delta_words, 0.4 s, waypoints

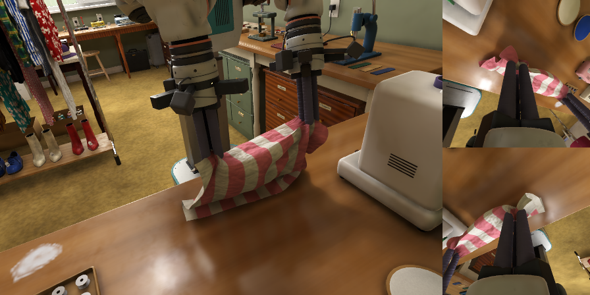R -41 258 389, 7 99 -14, -78 -3 -62, 9. L 153 256 482, 4 93 -37, -27 -34 -90, 9. Camera 1202, -5 54 84, 100 10 0

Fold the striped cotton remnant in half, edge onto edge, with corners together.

R left 21 up 77 away 44 tipaway 4 tipleft 2 close 4 L left 22 up 77 away 44 tipaway 8 tipleft 1 close 2
